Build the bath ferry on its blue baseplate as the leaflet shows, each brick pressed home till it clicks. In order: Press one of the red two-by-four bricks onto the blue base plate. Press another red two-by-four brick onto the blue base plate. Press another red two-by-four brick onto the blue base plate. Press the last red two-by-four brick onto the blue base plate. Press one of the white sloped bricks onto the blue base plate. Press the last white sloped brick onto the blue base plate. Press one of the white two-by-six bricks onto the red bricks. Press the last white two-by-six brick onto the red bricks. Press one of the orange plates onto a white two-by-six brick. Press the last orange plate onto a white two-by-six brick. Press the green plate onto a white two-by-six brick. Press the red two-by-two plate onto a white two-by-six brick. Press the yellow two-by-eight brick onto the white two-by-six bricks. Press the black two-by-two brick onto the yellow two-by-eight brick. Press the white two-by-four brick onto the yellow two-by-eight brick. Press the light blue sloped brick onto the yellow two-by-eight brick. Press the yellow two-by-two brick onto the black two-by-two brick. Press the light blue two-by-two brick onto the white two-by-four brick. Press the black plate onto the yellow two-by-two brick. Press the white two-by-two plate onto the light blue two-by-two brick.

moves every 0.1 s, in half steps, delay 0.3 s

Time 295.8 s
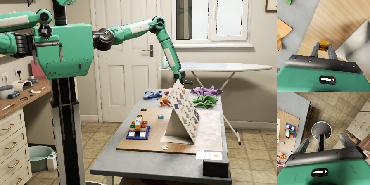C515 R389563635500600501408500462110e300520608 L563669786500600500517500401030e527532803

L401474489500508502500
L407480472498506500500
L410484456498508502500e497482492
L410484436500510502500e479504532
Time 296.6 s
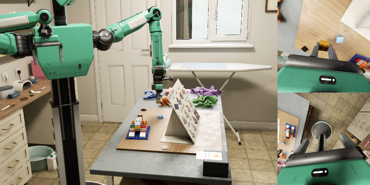C515 R389563635500600501408500462110e301520608 L526660777499600500506501400030e521516804

L443488381498510500500
L445488380498510500500
L447488382500510500500
L452488384500510500500
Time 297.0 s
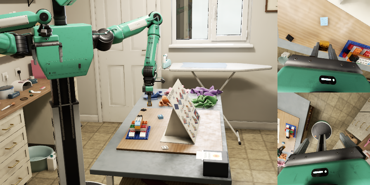C515 R389563635500600501408500462110e301520608 L511657753500600500497500400030e523525806

L456488389500508500500
L466490409500506500500
L476496434
L485508465498502500500
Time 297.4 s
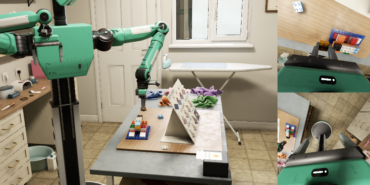C515 R389563635500600501408500462110e301520608 L501655728500600500490500400030e532541795

L491516487
L496512498
L498506502
hold
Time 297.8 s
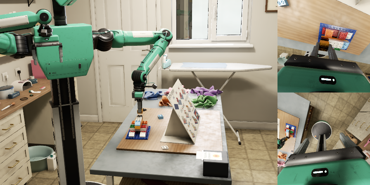C515 R389563635500600501408500462110e301520608 L497656716500600500488500401030e538553784

hold
hold
hold
L494504501
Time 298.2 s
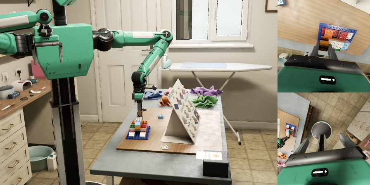C515 R389563635500600501408500462110e301520608 L497657716500600500488500401030e538554783

L492510499
L494512499
L498510500
hold
hold
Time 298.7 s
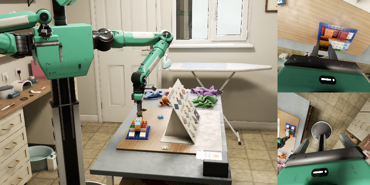C515 R389563635500600501408500462110e301520608 L496658715500600500488500401030e538555782

L498502502
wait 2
L498498502
L500496502
L500498502
hold
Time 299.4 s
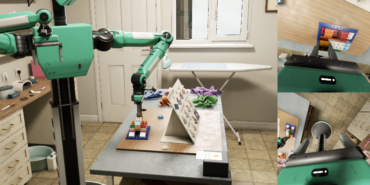C515 R389563635500600501408500462110e301520608 L496659715500600500488500401030e538556781

L500500502
L500502502
L500512502
L498522502
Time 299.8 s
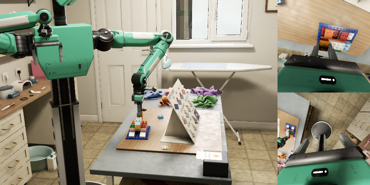C515 R389563635500600501408500462110e301520608 L496660715500600500488500401030e538555781

L498524502
L496522500
L498508500500500500500
L498494502
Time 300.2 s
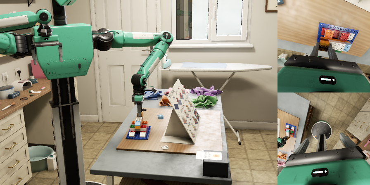C515 R389563635500600501408500462110e301520608 L496661715500600500488500401031e538556781

L498492502
hold
hold
hold
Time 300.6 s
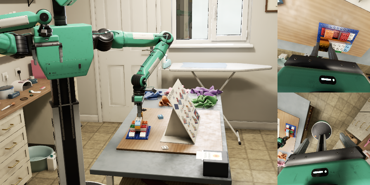C515 R389563635500600501408500462110e301520608 L496661715500600500488500401031e538556781

hold
L498496500498500500511
hold
hold
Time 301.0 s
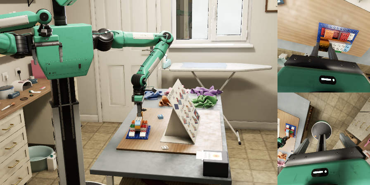C515 R389563635500600501408500462110e301520608 L496661716500600500488500401031e538556781

hold
hold
L498492502
L496480502
L496476500502500500500
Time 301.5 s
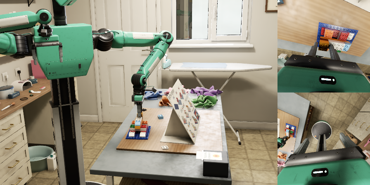C515 R389563635500600501408500462110e301520608 L496660715500600499488499401042e538556781

L496480500
L498486500500502500500
L500488504
L504488518500508500500
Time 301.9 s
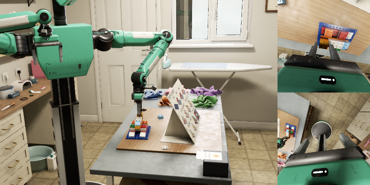C515 R389563635500600501408500462110e301520608 L496657716500600500488500401042e538554782

L511484537500516500500
L522482562500532500500
L533480583500548500500e462428576
L542488595500558500500
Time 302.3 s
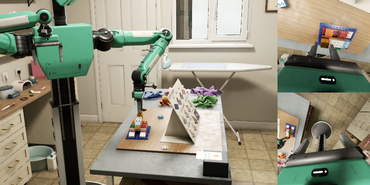C515 R389563635500600501408500462110e301520608 L497655717500600500485500401042e537552785

L548500592498564500500
L554516584500566500500
L557530573500566500500
L560542565500566500500
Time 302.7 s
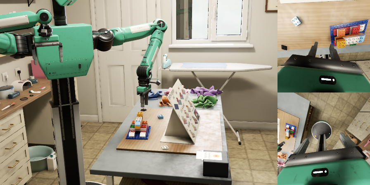C515 R389563635500600501408500462110e301520608 L505652735500600500450500414042e530538799

L562552561500564498500
L559556553500558498500
L554554543500548500500e517520482
L543544532500534500500
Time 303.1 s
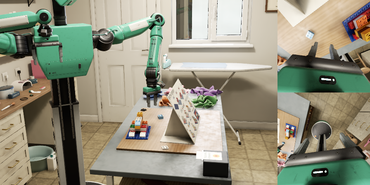C515 R389563635500600501408500462110e301520608 L518659750499600500415500447042e526528802

L528534520500522500500
L511522511500512498500
L502510504
L498502502
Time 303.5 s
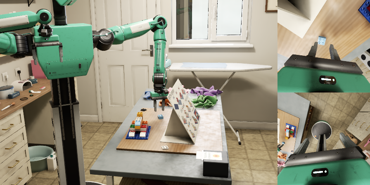C515 R389563635500600501408500462110e301520608 L529670759499600500403499476042e529531798

L498500500500500500500
hold
hold
hold
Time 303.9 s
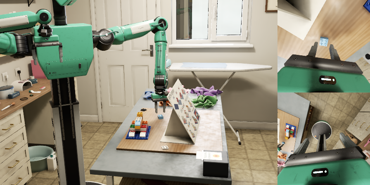C515 R389563635500600501408500462110e300520608 L530673760500600500402500479042e530533796

L496504500
L498514500
L498524500
L498532500
L498528500
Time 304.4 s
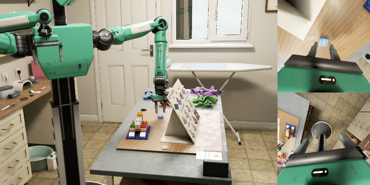C515 R389563635500600501408500462110e300520608 L530673759500600500402500479042e531534796

L496518500
L496508500
hold
L498498500
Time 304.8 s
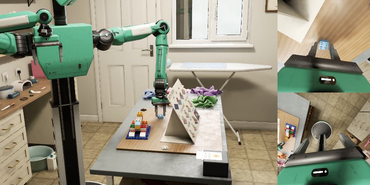C515 R389563635500600501408500462110e300520608 L530679759500600500402500479042e533539794

hold
L498498502500498500479
hold
hold
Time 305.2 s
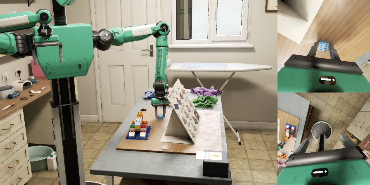C515 R389563635500600501408500462110e300520608 L530681759500600500402500479042e533540793

hold
L498496500
L498484500
L498474500
L496470500
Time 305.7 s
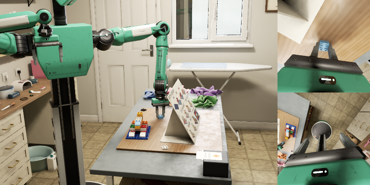C515 R389563635500600501408500462110e300520608 L530681759500600500402500478030e533540793

L496474502
L496480500
L496484496
L485480485500496500500
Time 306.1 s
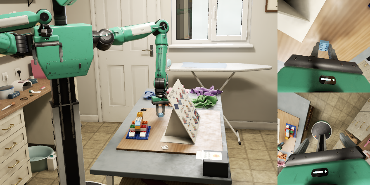C515 R389563635500600501408500462110e300520608 L530677759500600500402500478030e532536795

L471472470500490500500
L458462456500480500500
L449454446500470500500e491498517
L442446437500458500500
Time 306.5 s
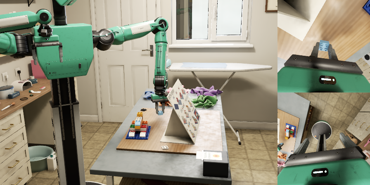C515 R389563635500600501408500462110e301520608 L529673758500600500403500477030e531534796

L437442427500450500500
L435438419500444500500
L434434415500438500500
L438434409500436500500
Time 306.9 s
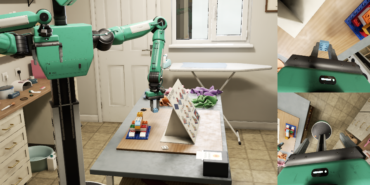C515 R389563635500600501408500462110e300520608 L519664746500600500410500457030e529533798

L441442403500436500500
L448462394500438500500
L454486390500440500500
L461518399500450502500
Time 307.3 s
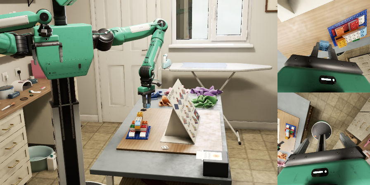C515 R389563635500600501408500462110e301520608 L506650728500600500437500423030e531538796

L467540421500460500500
L478550454500474500500
L488546483498486500500
L496528500
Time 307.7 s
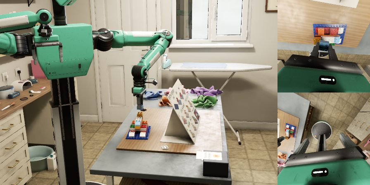C515 R389563635500600501408500462110e301520608 L497647706499600500474500403030e539556779

L498510504
hold
L498500500
hold
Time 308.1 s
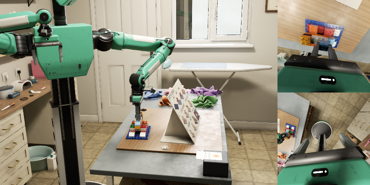C515 R389563635500600501408500462110e301520608 L494657699499600500487500401030e540565771

hold
L498502502
L498508504
L498512502
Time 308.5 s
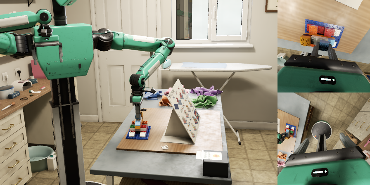C515 R389563635500600501408500462110e301520608 L494657699499600500487500401030e540565770

L498510500
hold
hold
hold
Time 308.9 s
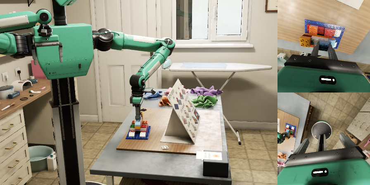C515 R389563635500600501408500462110e301520608 L494659700499600500487500401030e540565770

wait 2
L500498502
L500496504500500502500
L500498504
hold
L498500504
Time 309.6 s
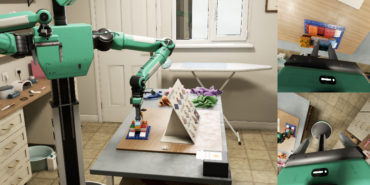C515 R389563635500600501408500462110e301520608 L494659700499600500487500401030e540566770

L498502504
L498512502
L498524502e503508484
L498530502
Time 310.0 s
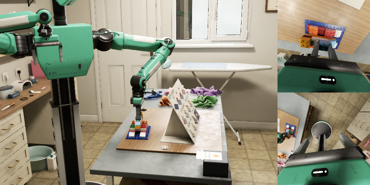C515 R389563635500600501408500462110e301520608 L495659700498600500487499401030e540565771

L498526500
L498506502
L498494500
L498490500
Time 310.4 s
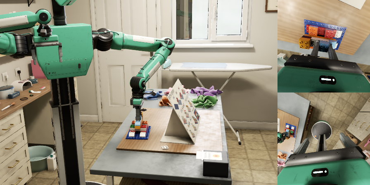C515 R389563635500600501408501462110e301520608 L494661700499600500487500401031e540565769

hold
hold
hold
L498498502500500500510
